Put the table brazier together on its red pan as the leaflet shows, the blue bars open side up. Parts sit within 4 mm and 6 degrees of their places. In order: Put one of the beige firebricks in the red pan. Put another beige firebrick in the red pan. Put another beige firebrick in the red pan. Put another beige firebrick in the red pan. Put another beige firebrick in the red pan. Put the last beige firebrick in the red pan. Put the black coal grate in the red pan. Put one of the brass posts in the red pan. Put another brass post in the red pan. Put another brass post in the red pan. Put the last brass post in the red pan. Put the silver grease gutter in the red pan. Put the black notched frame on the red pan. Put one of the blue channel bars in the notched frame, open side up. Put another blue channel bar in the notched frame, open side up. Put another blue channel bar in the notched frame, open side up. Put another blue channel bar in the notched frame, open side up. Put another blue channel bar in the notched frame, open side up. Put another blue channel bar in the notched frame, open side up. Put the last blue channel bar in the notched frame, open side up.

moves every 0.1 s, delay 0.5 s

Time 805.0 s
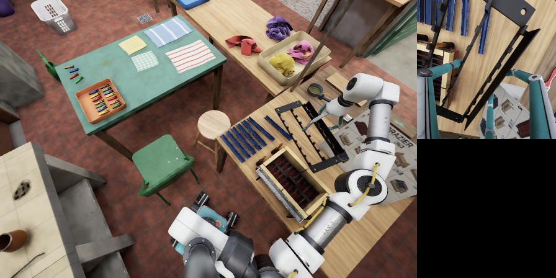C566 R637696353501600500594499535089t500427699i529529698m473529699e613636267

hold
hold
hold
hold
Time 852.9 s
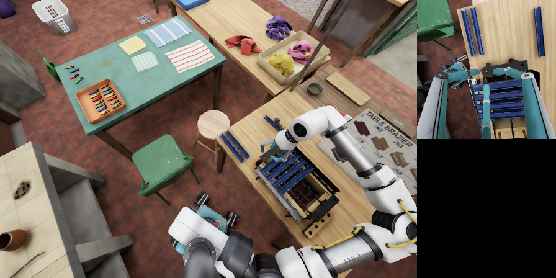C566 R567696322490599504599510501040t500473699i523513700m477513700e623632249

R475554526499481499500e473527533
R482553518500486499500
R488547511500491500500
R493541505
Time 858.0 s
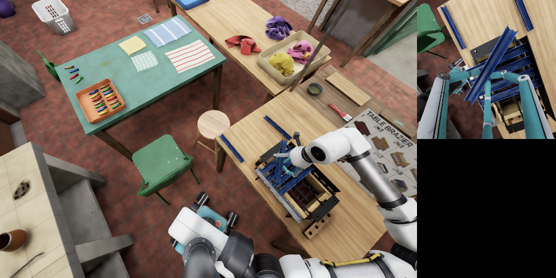C566 R586693298496599514590510458022t500476699i510510697m489510697e634634209

R514517481500512498500
R506511490500507499500
hold
hold
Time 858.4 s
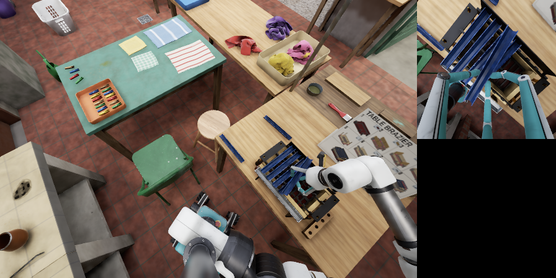C566 R600696282504599517569509428022t500476699i510510697m489510697e633640189

hold
hold
R499503500499499501500i497490497m504489497
R500507500499499502500
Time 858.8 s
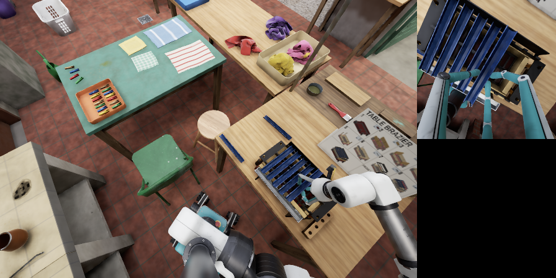C566 R605701276508598516558509419022t500476699i510510697m489510697e632643183

R502510501
R502511501
R502511501
R501511501
R500507500
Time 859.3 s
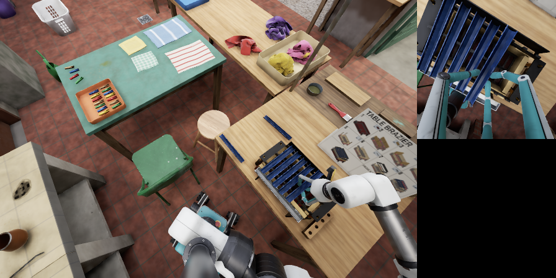C566 R605702276507598516558509419022t500476699i510510697m489510697e632643183

hold
hold
hold
Rt500511497i498493499m503492498
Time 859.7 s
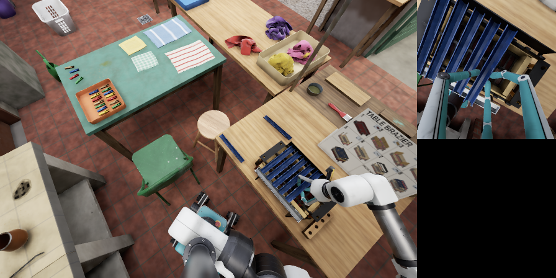C566 R606706276506599515558509419022t500476699i510510697m489510697e632645183

Rt500504499i499498499m501497499
Rt500499500i501500500m499500500
Rt500499500i501501500m499501500
Rt500499500i502501500m498501500
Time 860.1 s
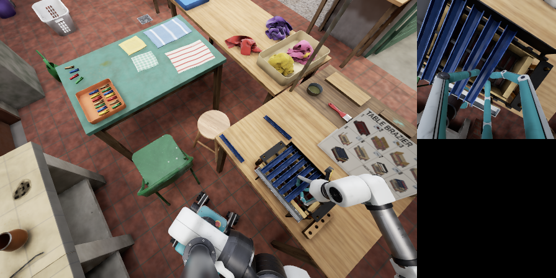C566 R607708276506599515558509419022t500476699i510510697m489510697e632645183

Rt500498500i503501500m498501500
Rt500497500m497501500
hold
R498499500m499500500
Rt500498500
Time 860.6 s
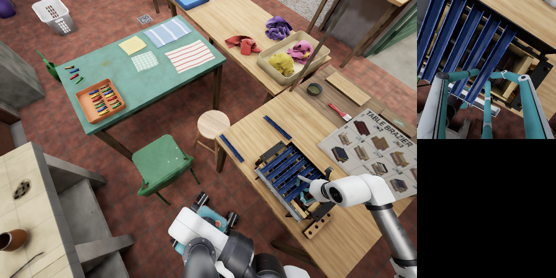C566 R607708276506599515558509419026t500474699i511511697m488511697e632645183

R499496500
R499486499t500497500
R497474500
R492459506500496501500t500499500
R484451513499491501500t500502500i506502501m495501501e502481520
